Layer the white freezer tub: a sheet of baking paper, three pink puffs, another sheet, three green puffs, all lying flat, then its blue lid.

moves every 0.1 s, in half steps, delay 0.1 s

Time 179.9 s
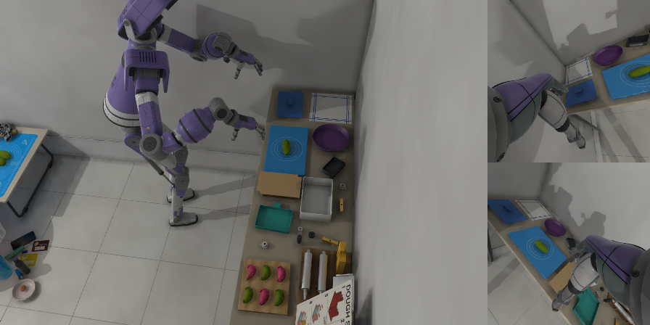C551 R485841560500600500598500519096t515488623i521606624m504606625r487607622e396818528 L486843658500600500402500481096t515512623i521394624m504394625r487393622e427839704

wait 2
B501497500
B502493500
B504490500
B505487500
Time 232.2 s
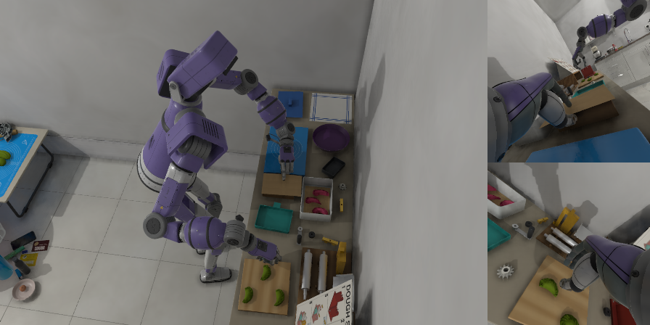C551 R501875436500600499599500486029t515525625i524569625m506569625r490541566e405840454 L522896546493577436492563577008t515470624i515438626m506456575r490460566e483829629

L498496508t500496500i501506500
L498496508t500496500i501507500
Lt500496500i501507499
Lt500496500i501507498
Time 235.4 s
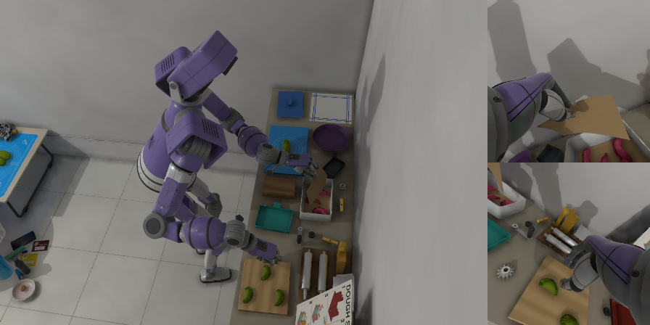C551 R501876436500600499599500486029t515525625i524569625m506569625r490541566e405840454 L553862520562577486422562499000t515461625i517447626m506456573r490460564e468853592

L510498492500486498500e517486473
L503500497e506496491
hold
hold
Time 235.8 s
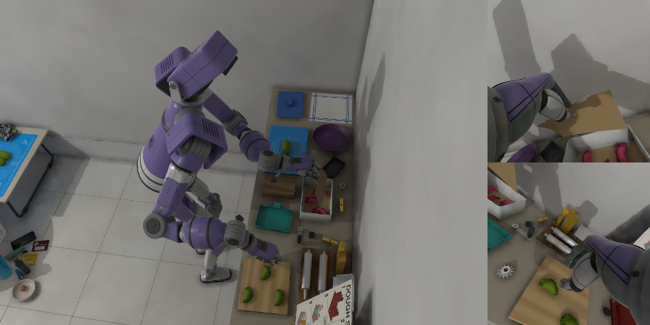C551 R501875436500600499599500486029t515525625i524569625m506569625r490541566e405840454 L555862519563577490423563494000t515461625i517447626m506456573r490460564e470852589

hold
hold
hold
hold
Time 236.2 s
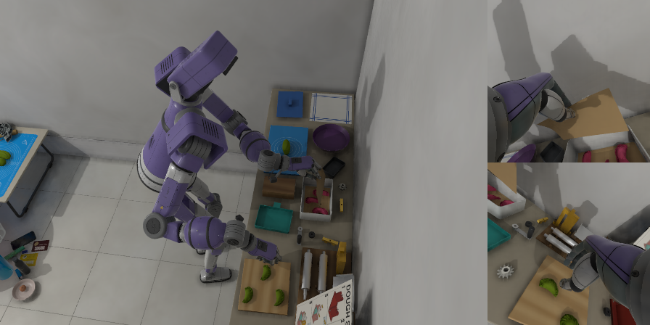C551 R501875436500600499599500486029t515525625i524569625m506569625r490541566e405840454 L555862519563577490423563494000t515461625i517447626m506456573r490460564e470852589

hold
hold
hold
hold
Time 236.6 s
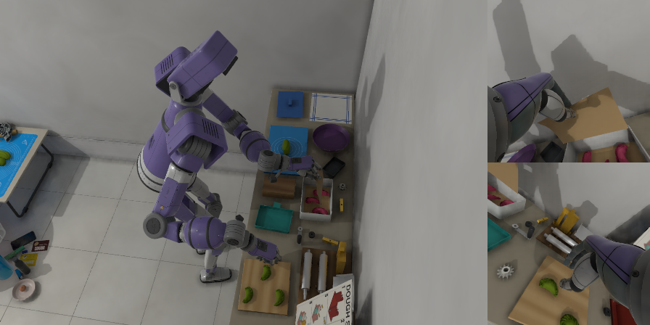C551 R501875436500600499599500486029t515525625i524569625m506569625r490541566e405840454 L555862519563577490423563494000t515461625i517447626m506456573r490460564e470852589

hold
hold
hold
L513504499502502499500e516488504
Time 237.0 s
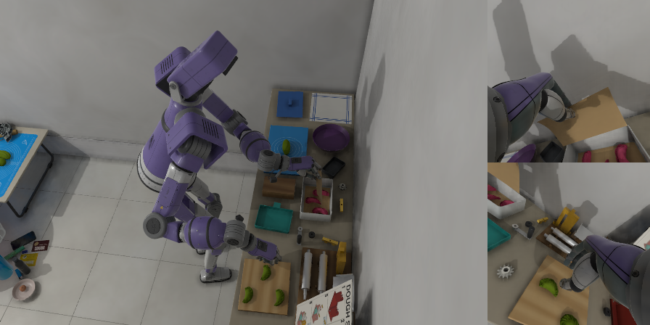C551 R501875436500600499599500486029t515525625i524569625m506569625r490541566e405840454 L555862519563577490423563494000t515461625i517447626m506456573r490460564e470852589

L525506498504504499500e531474509
L533508498504506501500e536468513
L535514498502508500500e536468513
L523532499502506500500e528474511
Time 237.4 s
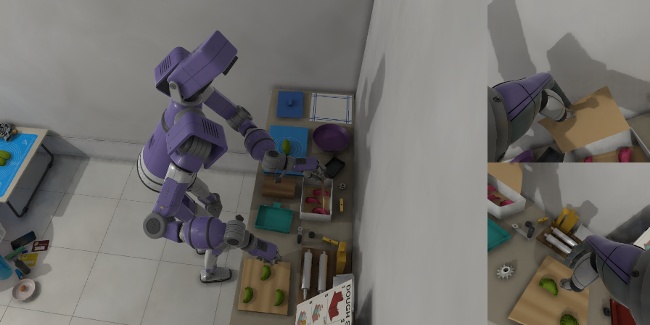C551 R501876436500600499599500486029t515525625i524569625m506569625r490541566e405840454 L561864518563577489423564499000t515461625i517447626m506456573r490460564e477845591

L508548500e519480507
L502560500e510488500
L496562501e495502495
L481552504e484516498
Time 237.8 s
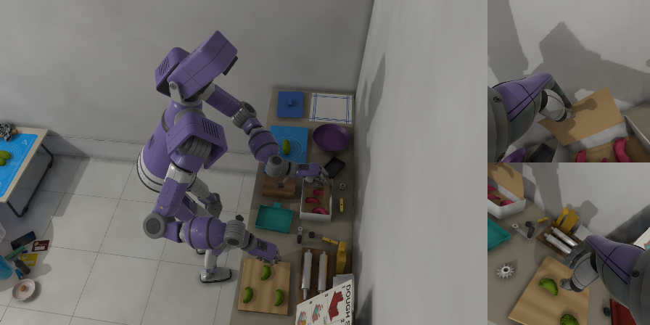C551 R501875436500600499599500486029t515525625i524569625m506569625r490541566e405840454 L562876518563577489423564500000t515461625i517447626m506456573r490460564e479843591

L466538504e482522508
L459532507e480522514
L459528507
L464524504
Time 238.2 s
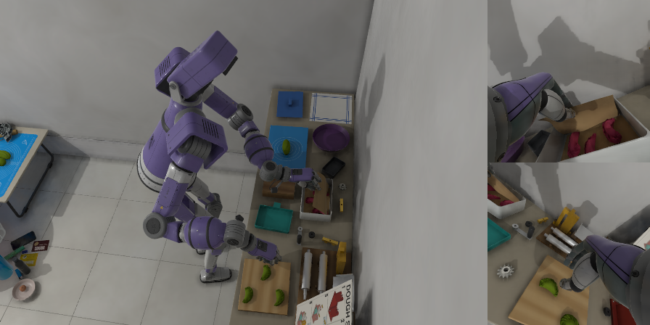C551 R501875436500600500599500486029t515525625i524569625m506569625r490541566e405840454 L554884519563577489423563500000t515461625i517447626m506456573r490460564e475848593

L470522505
L481512502
hold
hold
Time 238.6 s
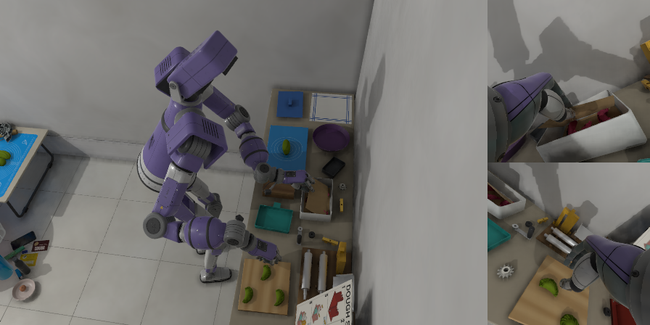C551 R501875436500600500599500486029t515525625i524569625m506569625r490541566e405840454 L550887520563577489423563500000t515461625i517447626m506456573r490460564e473850594

hold
hold
hold
hold
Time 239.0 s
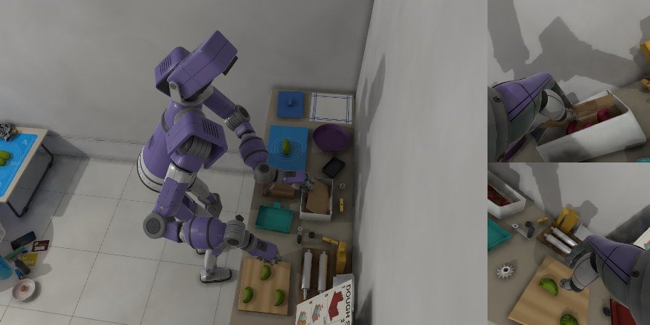C551 R501875436500600499599500486029t515525625i524569625m506569625r490541566e405840454 L550887520563577489423563500000t515461625i517447626m506456573r490460564e473850594

Rt500498500i500502500m500502500
Rt500494500i500505500m500505500 Lt500498499i500501499
Lt500502500i499496500m500500501r500500501
Lt500506500i499492500
Lt500507500i499492500m500500501r500500501
Li499495500m500500501r500500501
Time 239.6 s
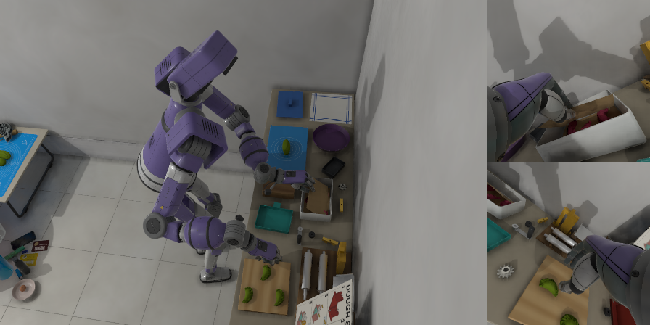C551 R501875436500600499599500486040t514519625i524574625m506574625r490541566e405840454 L550887520563577489423563500000t515464625i516442626m506456574r490460565e473850594

Lt500502500
hold
hold
L487500503
L472498504
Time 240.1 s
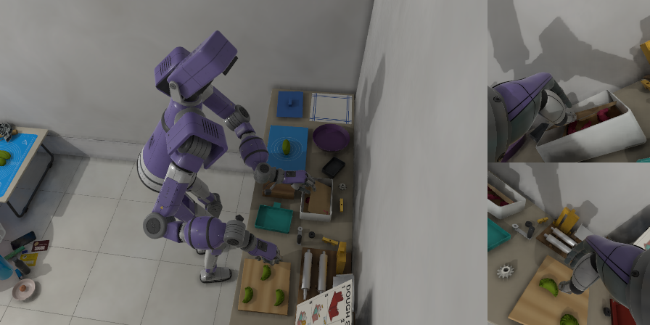C551 R501875436500600499599500486040t514519625i524574625m506574625r490541566e405840454 L550887520563577489423563500005t515467625i515439626m506456574r490460566e472850595

L464496506
L464492506501500502500e493506519
L476480505504498519500e509494514
L491466504508498537500e521482507
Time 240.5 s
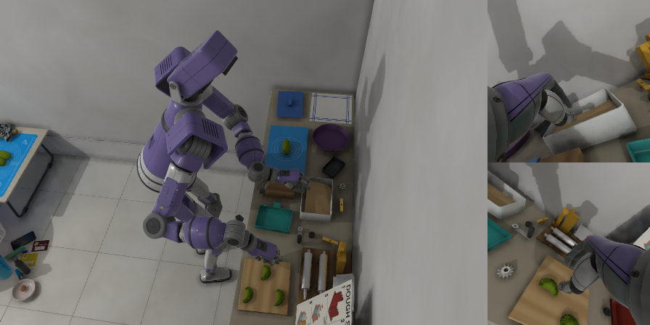C551 R500876436500600500599500486040t514519625i524574625m506574625r490541566e405840454 L543886521562577489422563500005t515467625i515439626m506456574r490460566e470852598

L495464521508500537500e522480520
L496472550508502529500
L500484588506502520500
L500492613503500515500e492486601
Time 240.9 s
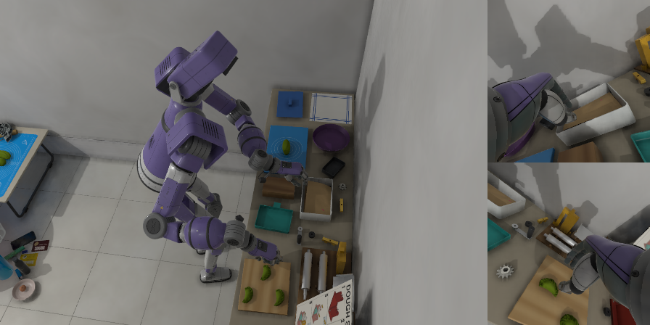C551 R501876436500600500599500486040t514519625i524574625m506574625r490541566e405840454 L540880527542591493409542503005t515467625i515439626m506456574r490460566e474848603

L499496623502500511500e484480611
L501496624502502511500e478476610
L501498626502502511500e472470608
L501498624502500511500e468462601
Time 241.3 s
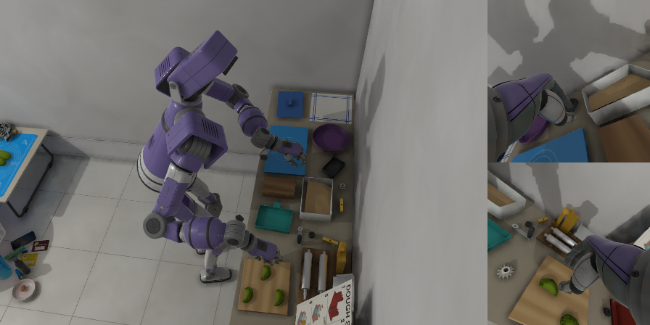C551 R501876436500600500599500486040t514519625i524574625m506574625r490541566e405840454 L540878556532595495405532505005t515467625i515439626m506456574r490460566e469843633

L502496628502500511500e460454597
L501496624502502511500e458452589
L500496628504502511500e455446584
L499498625504502511500e454444573
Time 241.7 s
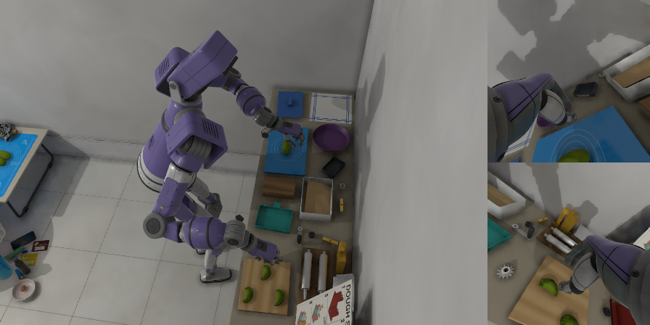C551 R501876436500600500599500486040t514519625i524574625m506574625r490541566e405840454 L539878584525597496403525506005t515467625i515439626m506456574r490460566e460832653

L501496626502500511500e451442567
L501498626502500511500e454442557
L501498626502502511500e455444549
L500496628502502511500e459446542
